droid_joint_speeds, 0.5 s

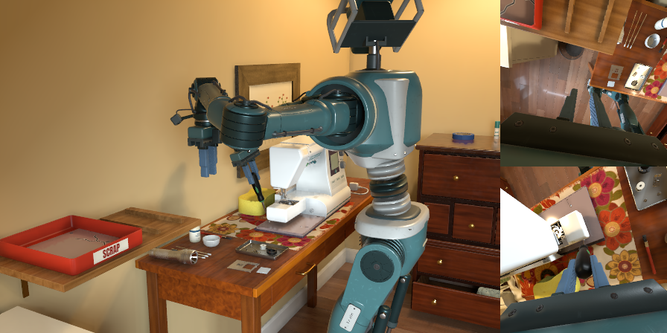R joints 83 24 -98 66 -89 97 52, 511 -190 946, -27 -18 -95, 14 96 -22, 25. L joints 91 77 -79 123 97 -100 46, 358 328 1095, 1 0 -100, 1 -100 1, 24. Torso joints 469. Base. Camera -365 1397 1382, 48 -85 -21, -87 -49 -2

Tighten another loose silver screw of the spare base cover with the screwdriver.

[0.00, -0.01, 0.00, -0.01, -0.01, 0.00, 2.07, 1.00, 0.00, 0.00, 0.00, 0.00, 0.00, 0.00, 0.00, 0.77, 0.000, 0.000, 0.000, 0.000]
